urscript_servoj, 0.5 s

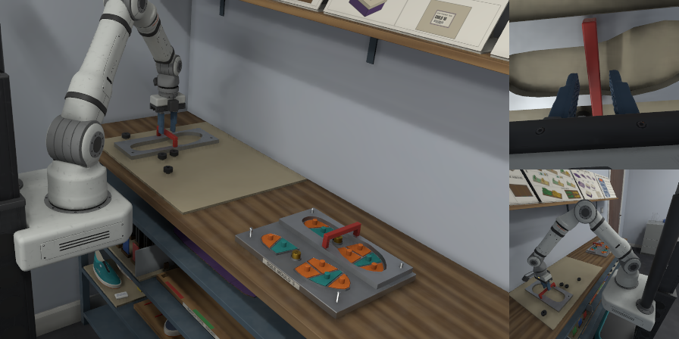R joints -35 35 100 0 45 -54, 505 316 68, 0 0 -100, 100 -1 0, 34. Torso joints 508. Base. Camera -442 -1271 763, 59 69 -41, 78 -62 9
servoj([-0.6163, 0.6027, 1.7534, 0.0026, 0.7874, -0.9511])
rq_move(177)
set_torso([0.508])
set_base([0.000, 0.000, 0.0000])

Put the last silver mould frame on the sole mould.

servoj([-0.6162, 0.6294, 1.7579, 0.0027, 0.7549, -0.9507])
set_base([0.000, 0.000, 0.0002])
